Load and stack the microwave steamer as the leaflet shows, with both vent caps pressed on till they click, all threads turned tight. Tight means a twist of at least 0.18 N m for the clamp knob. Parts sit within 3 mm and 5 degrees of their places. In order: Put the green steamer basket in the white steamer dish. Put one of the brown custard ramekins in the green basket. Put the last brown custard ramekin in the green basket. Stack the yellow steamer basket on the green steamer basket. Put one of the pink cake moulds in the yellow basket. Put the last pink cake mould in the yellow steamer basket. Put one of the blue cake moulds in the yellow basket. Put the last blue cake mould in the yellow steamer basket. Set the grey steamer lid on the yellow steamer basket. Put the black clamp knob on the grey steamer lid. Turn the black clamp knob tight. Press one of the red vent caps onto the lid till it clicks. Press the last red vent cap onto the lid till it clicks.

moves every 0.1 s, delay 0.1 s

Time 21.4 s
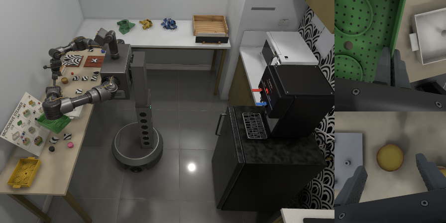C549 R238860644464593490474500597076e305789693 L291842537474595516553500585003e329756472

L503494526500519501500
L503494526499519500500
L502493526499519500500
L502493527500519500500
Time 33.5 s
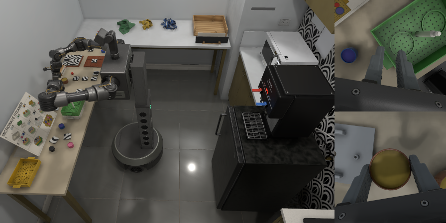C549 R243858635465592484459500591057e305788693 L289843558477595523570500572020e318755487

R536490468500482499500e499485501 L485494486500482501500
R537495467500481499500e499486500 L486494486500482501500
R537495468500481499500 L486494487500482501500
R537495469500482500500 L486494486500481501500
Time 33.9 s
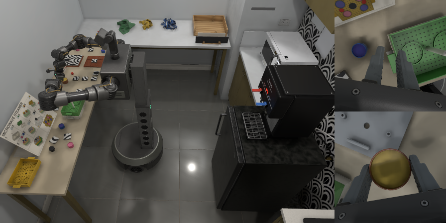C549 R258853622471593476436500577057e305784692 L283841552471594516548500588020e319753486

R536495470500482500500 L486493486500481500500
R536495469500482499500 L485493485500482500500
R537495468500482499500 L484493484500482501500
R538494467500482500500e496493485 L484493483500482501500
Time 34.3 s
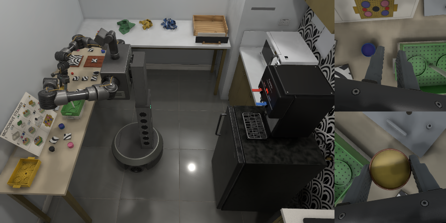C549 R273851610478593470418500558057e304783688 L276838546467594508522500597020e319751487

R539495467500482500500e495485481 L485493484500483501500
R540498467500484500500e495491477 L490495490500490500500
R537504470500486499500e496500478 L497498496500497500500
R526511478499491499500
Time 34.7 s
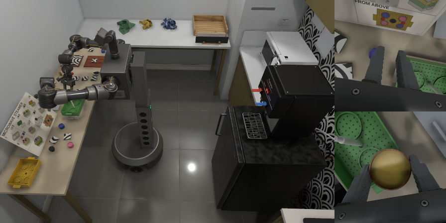C549 R290850596486593465407499536057e302780679 L271836540466594502503500600020e319750488

R516517487499495500500
R507513494
hold
R500500501 L500500501
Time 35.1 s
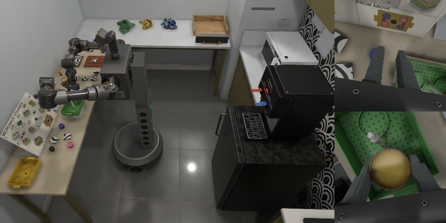C549 R296856591489593464404500529057e301784676 L271835540466594501503500600020e319750487

hold
R500501500
R500511501
R500521501501500500500
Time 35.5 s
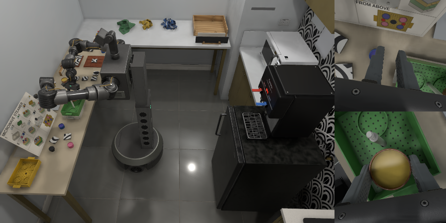C549 R296857591489593464404500529057e302785676 L271835540466594502504500600020e319750488

R500523501
R501519500500500500500
R501515500
R500510500
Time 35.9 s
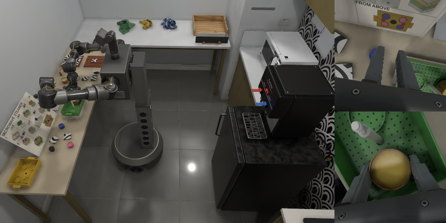C549 R296866591489593464404500529057e302792676 L271835540466594501504500600020e319750488

R500505500
hold
hold
R501501500500500500511
hold
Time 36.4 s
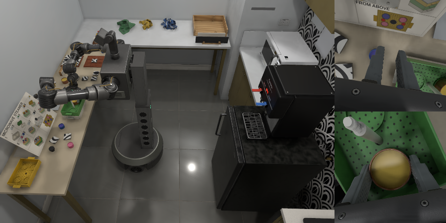C549 R296867591489593464404500530057e302793676 L271835540466594501504500600020e319750488

hold
hold
R500490500
R500475501
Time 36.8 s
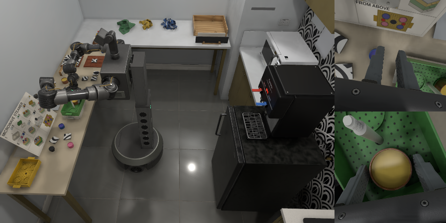C549 R296868591489593464404500530068e302792676 L271835540466594501504500600020e319750488

R494466509501502500500
R485470525502506499500
R477480537503510499507
R473489544503515498500
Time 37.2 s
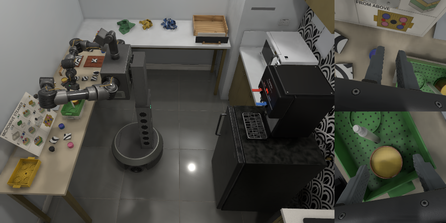C549 R292855598487593467406500535068e302782682 L271835540466594502504500600020e319750488

R473496545504517497500e505488525
R474499543505518497500e505480519
R476499540505517497500e505480516
R477499538504517497500
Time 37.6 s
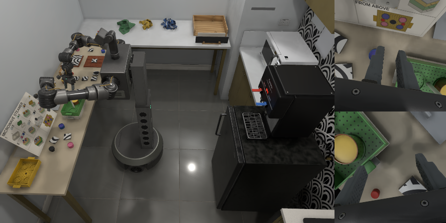C549 R280853616484596476418500557075e305775691 L271835540466594501504500600020e319750488

R478499538504518497500e504491511
R478499538504518497500e504484509
R479499537504518497500
R479499537503518496500
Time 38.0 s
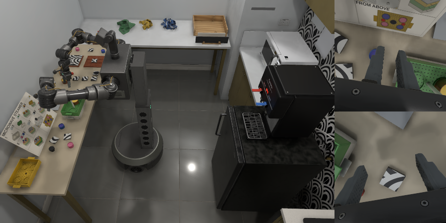C549 R271853632484598486435500576075e306771696 L271836540466594501504500600020e319750488

R479498536503517496500e503488505
R478499538503517495500e502487502
R478499539503518495500e501491500
R477500540502518495500e500492497
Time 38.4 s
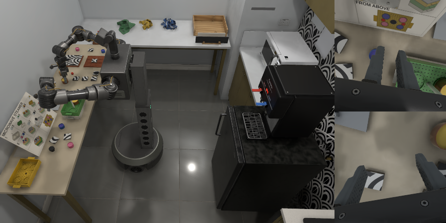C549 R261853648488599493457501590075e307767697 L271835540466594501504500600020e319750488

R476501541502517496500e499494495
R475502542502516496500
R479508536501513497500
R485516526501509498500
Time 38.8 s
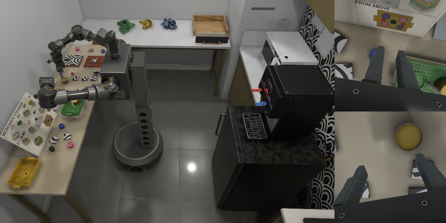C549 R251853665494600498481500598075e306767695 L271835540466594501504500600020e319750488

R491516515
hold
R500501500
hold
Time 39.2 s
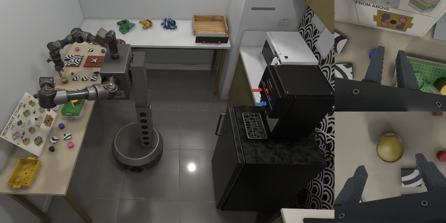C549 R248858671495600499486500599075e305770693 L271835540466594501504500600020e319750488

R500500500500501500500
R500500500
hold
R500507500
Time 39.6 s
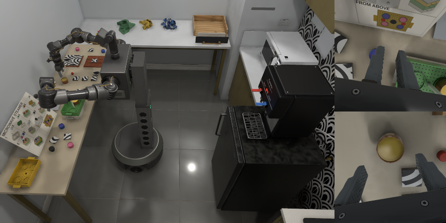C549 R248858671495600499487500599075e305770693 L271835540466594501504500600020e319750488

R499519499
R499531500
R498535500
R498532501
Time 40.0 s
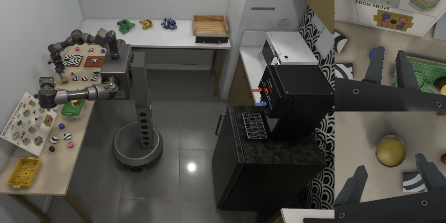C549 R247868671495600499487500599075e304778691 L271835540466594501504500600020e319750488

R499526500
R500517500
R500507500
hold
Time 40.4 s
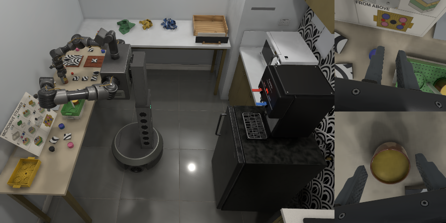C549 R247877671495600499487500599075e304783689 L271835540466594501504500600020e319750488

hold
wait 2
R500500500500500500479
hold
hold
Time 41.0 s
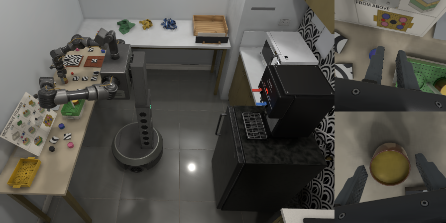C549 R247877671495600499487500599065e304783689 L271835540466594501504500600020e319750488

hold
R501490499 L500502491500496500510
R503473497500500500495 L499506474500490500500
R509461489500497500500 L498509461500485501500e510505482
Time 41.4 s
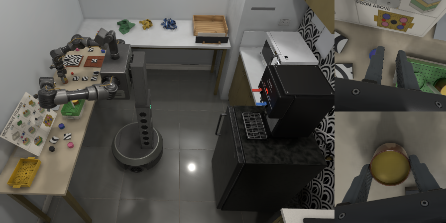C549 R247875671495600499487500599057e304780691 L271836538466594500500500600024e320751485

R519459477500492500500 L498510455500482501500
R528467467500489500500 L498509455500481501500
R533477462500487500500 L498509457499480500500
R536486459500486499500 L498509460499480500500
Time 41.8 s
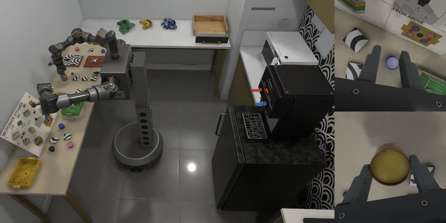C549 R256860660494600499475500597057e306770695 L270840519466594491473500596030e325754478

R536489457500485499500e499488493 L498509462500480501500
R537490456500484499500e498485488 L499509462500481501500
R538489455500485499500e498479483 L499508461499481500500
R536490458500487499500e497482479 L499508463499481500500
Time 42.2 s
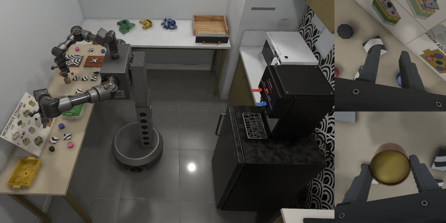C549 R271855642495600498455499589057e306763691 L269844502470594481447500585030e328758473

R533491462500489499500e497487480 L499508464499480501500
R524494472499492499500 L499509463499480501500
R512497487 L499508462499480500500
R503499497500499500500 L499508462500480500500
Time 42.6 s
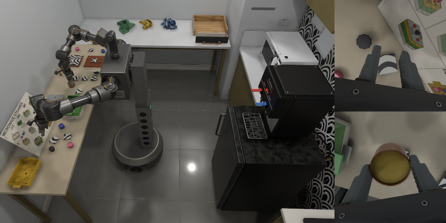C549 R284851629496600497443500582057e305760684 L269848486476593472424500565030e329761471

L499509462499481501500e501506497
L499511460499481501500e500507498
L500513459499481500500e499510499
L500517463500482500500e496514501
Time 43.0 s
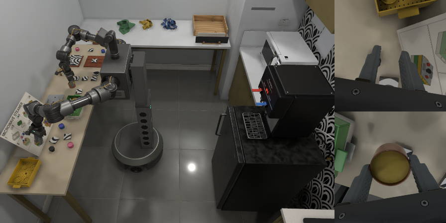C549 R284851629496600497442500582057e305760684 L269852469485593466409500541030e329764470

L499522470499484500500e494515504
L499519482499490500500
L500509493499495501500
L500501499
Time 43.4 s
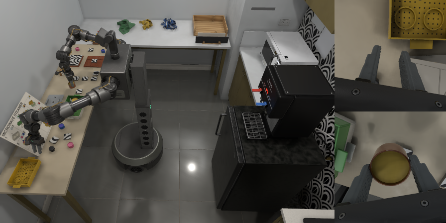C549 R284852628496600497442500582057e305759684 L269860458492593464403501523030e327769471

hold
hold
B504500504
B516500514
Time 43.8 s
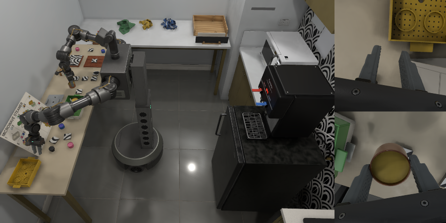C549 R284851628496600497442500582057e304760684 L269860458492593463402500522030e327770471

B531501527
L497503498 B543501538
R495502497 B549502542
B547502541
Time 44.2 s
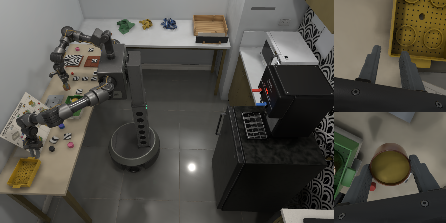C549 R267851616496600497435500576057e279759671 L268860445495592462401500513030e324769461

B539501534
B526501522
hold
R504498504 L503496504
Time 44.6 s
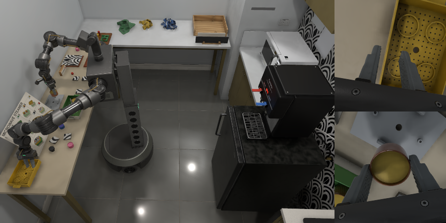C549 R251852601497600497429500570057e262759660 L267861431499593463400500504030e323769454

R503498503 L502497503
hold
hold
hold
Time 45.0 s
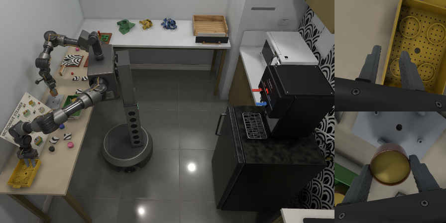C549 R252851603496600496429500570057e263759661 L267860433498593462400500504030e322770455

hold
hold
hold
hold
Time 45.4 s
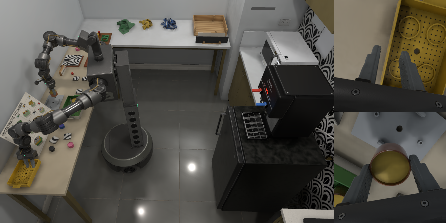C549 R252851603496600497429500570057e263759661 L267860433498593462400500504030e322770455

R501499498
R511494491500498500500
R522487483500495500500
R531482476500493500500
